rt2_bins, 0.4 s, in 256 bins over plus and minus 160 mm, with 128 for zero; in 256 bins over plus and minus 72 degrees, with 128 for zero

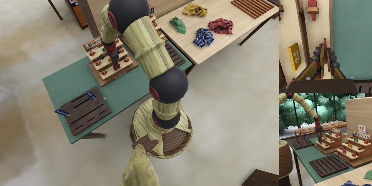R 580 1 107, 0 -1 -100, -100 -1 0, 5. Base. Camera 24 160 911, 29 -21 -93, -57 -82 0

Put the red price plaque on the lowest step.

0 128 127 116 129 128 128 255 128 128 128
